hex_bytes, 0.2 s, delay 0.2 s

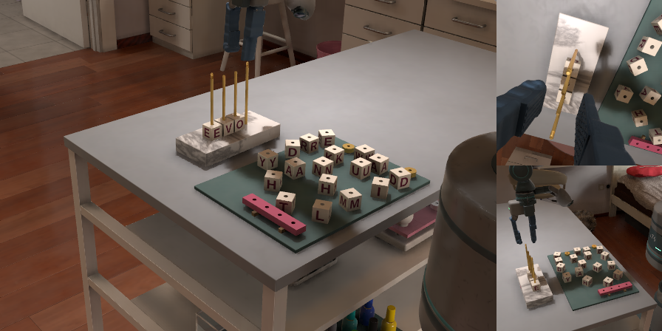R 7 472 1370, -10 99 -9, 69 0 -73, 36. Base. Camera 679, 1 47 88, 100 -2 0

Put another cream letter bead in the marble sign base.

774A0F84A81286F99A9A7800800800
